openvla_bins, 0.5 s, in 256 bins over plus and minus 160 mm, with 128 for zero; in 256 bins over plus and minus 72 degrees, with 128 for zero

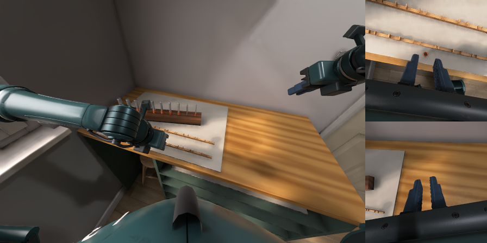R 360 -97 385, 2 14 99, 100 1 -2, 15. L -87 78 437, 16 36 92, 95 21 -25, 28. Base. Head 1 42. Camera 418, 0 -74 -67

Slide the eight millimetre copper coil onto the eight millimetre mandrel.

128 128 128 128 128 128 35 133 140 155 128 128 128 65 128 128 128 128 128
